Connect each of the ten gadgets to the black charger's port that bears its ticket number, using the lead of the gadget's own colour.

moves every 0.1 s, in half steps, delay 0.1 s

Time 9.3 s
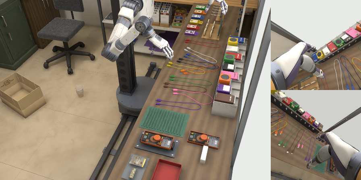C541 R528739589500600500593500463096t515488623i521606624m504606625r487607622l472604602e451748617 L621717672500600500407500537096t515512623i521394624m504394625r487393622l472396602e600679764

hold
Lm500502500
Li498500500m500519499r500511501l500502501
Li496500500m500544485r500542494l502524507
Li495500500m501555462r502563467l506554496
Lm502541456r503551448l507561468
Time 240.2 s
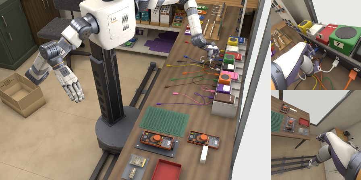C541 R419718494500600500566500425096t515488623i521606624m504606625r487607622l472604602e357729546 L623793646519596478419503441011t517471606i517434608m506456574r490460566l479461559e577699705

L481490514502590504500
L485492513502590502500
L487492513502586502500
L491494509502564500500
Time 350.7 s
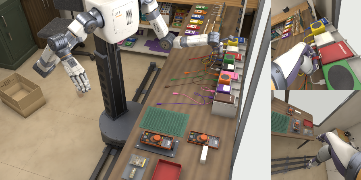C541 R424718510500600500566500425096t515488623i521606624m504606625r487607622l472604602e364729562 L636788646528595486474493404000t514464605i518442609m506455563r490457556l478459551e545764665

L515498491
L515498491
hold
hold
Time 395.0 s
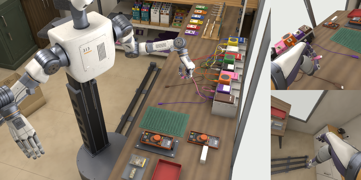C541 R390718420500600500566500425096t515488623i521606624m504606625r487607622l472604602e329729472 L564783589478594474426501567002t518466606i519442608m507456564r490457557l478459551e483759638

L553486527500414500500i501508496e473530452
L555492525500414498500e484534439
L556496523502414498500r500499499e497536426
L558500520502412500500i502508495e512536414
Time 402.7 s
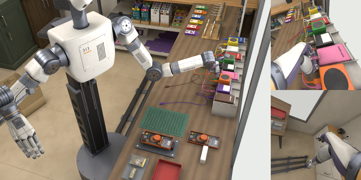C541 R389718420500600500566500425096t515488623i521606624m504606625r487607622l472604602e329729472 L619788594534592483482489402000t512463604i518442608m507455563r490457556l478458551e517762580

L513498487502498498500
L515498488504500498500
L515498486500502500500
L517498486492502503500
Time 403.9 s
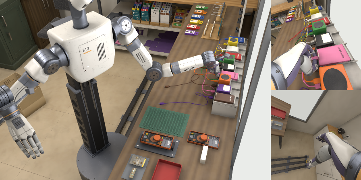C541 R389718420500600500566500425096t515488623i521606624m504606625r487607622l472604602e329729472 L619788594535592483483488402000t512463605i518442609m507455563r490457556l478458551e517762580

L499500494500500502500t500505501i500497500
Lt501508500i499494499m500501503r500501502l500501501
L498498496t503507502i499494499m500501506r500503503l501503503
L496488500t504504501i499495498r500502506l500501504
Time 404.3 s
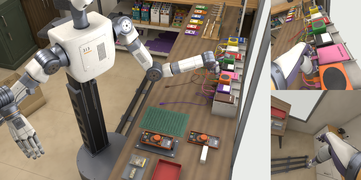C541 R390718420500600500566500425096t515488623i521606624m504606625r487607622l472604602e329729472 L618787593534592483483488402008t512470605i517436609m507456564r490458557l478459551e517762580

L492480503t504501501i500499499m500500506r500501504l501501503
L484476506502508500500i500501500m499500506l501500506
L475476507502516500500t502500500r500500502
L458474504502528500500i500501500r500500502
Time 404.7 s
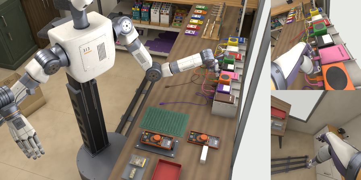C541 R390718420500600500566500425096t515488623i521606624m504606625r487607622l472604602e329729472 L616784594534592482479489403012t516472606i517433608m506457572r490459562l479461557e516762581

L446474499500542500500i500501500m500500501r500500502
L429478493502556500500r500500502
L418480486502568500500r500500502e424530584
L415488478502574500500r500500502e422522608
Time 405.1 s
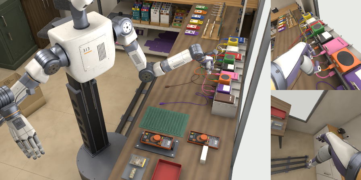C541 R390718420500600500566500425096t515488623i521606624m504606625r487607622l472604602e329729472 L603779593527593474449490414011t517472606i517434608m506457574r490459564l479460559e505768587

L417494474502574498500e426512602
L419502470502576498500e426504584
L420504468502576498500e431496575
L422508465500576498500
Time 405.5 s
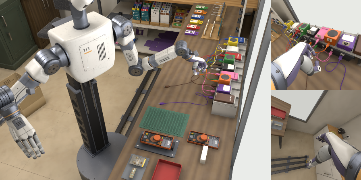C541 R390718420500600500566500425096t515488623i521606624m504606625r487607622l472604602e329729472 L586777587511593466412493453011t517472606i517434608m506457574r490460566l479460559e489771607

L422512465500576498500
L422516465500576498500
L424518463500576498500
L426522461498576498500
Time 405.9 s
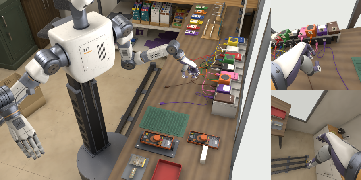C541 R390718420500600500566500425096t515488623i521606624m504606625r487607622l472604602e329729472 L569780580494594465400495504011t517472606i517434608m506457574r490460566l479460559e477768622

L428524461498578498500
L430526461498576498500
L430530461498576498500e510476539
L432534460498576498500e519482528
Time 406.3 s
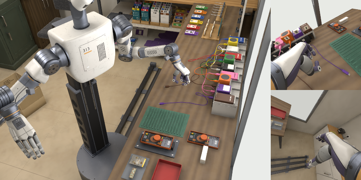C541 R390718420500600500566500425096t515488623i521606624m504606625r487607622l472604602e329729472 L553784572479594473417497556011t517472606i517434608m506457574r490459566l479460559e474762634

L434540460498576498500
L438544462498576498500
L444548465498572500500
L457550472498562500500
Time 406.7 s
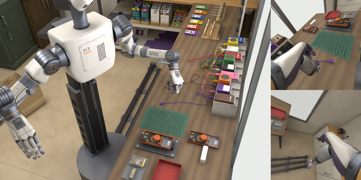C541 R390718420500600500566500425096t515488623i521606624m504606625r487607622l472604602e329729472 L539793564469594487458499591011t517472606i517434608m506457574r490459566l479460559e478759639

L470548481498548500500
L483538488498534500500
L491528495500522500500
L496516498
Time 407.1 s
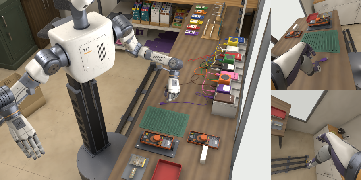C541 R390718420500600500566500425096t515488623i521606624m504606625r487607622l472604602e329729472 L533802561466594496489500599011t517472606i517434608m506457574r490459566l479460559e486758639

hold
L500502500500500500500
hold
hold
L490512499500502500500
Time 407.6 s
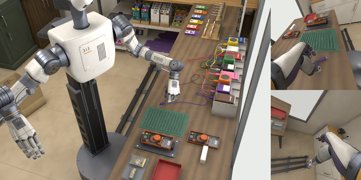C541 R390718420500600500566500425096t515488623i521606624m504606625r487607622l472604602e329729472 L533803561466594497492500600011t517472606i517434608m506457574r490459566l479460559e488758638

L478524498500504500500e479506494
L474530499
L478526500
L488524499
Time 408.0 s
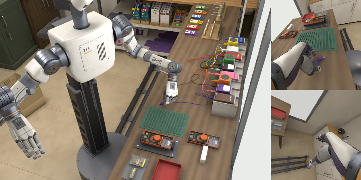C541 R390718420500600500566500425096t515488623i521606624m504606625r487607622l472604602e329729472 L529807560466594498493500600011t517472606i517434608m506457574r490459566l479460559e485759638

L494518499
L500514498
L500512500
L500510500
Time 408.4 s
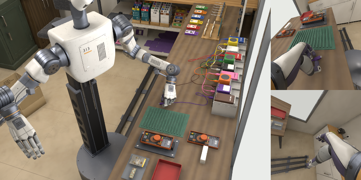C541 R390718420500600500566500425096t515488623i521606624m504606625r487607622l472604602e329729472 L527811560466594498493500600011t517472606i517434608m506457574r490459566l479460559e483760637

L500508500
hold
hold
hold
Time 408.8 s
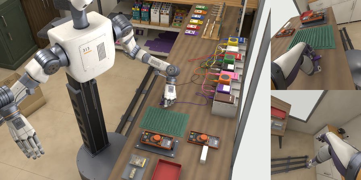C541 R390718420500600500566500425096t515488623i521606624m504606625r487607622l472604602e329729472 L527812560466594498493500600011t518472606i517434607m506457574r490459566l479460559e483760637

Lt500495500i501505500
hold
hold
Li500504501
Li500504501
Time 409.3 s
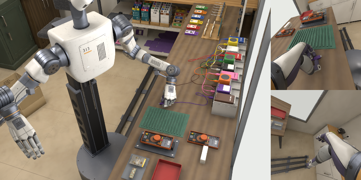C541 R390718420500600500566500425096t515488623i521606624m504606625r487607622l472604602e329729472 L527812560466594498493500600005t518468606i518439607m506457574r490459566l479460559e483760637

Lt499502501i500504501
L498506502500500500500t500504500
Lt500498499i500502499
L498504504t501494498i501504497m500500497r500500497l500500498
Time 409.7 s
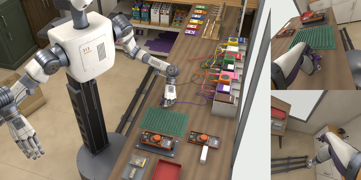C541 R390718420500600500566500425096t515488623i521606624m504606625r487607622l472604602e329729472 L527812560466594497493501600004t518469606i519442608m506457574r490459566l479460559e483760637

Lt500491497i501506496
Lm500500497r500500497l501500497
L500504500i501507497m500500497r500500497
Lm500500497r500500497l501499498
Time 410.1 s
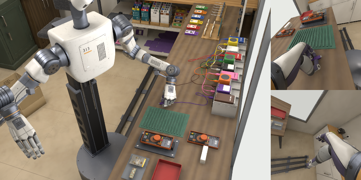C541 R390718420500600500566500425096t515488623i521606624m504606625r487607622l472604602e329729472 L527812560466594497493500600002t518466605i518442607m506457570r490460563l479460557e483760637

Lm500500497r500500497l500500498
hold
Lm500500497r500499497l500500498
hold
hold
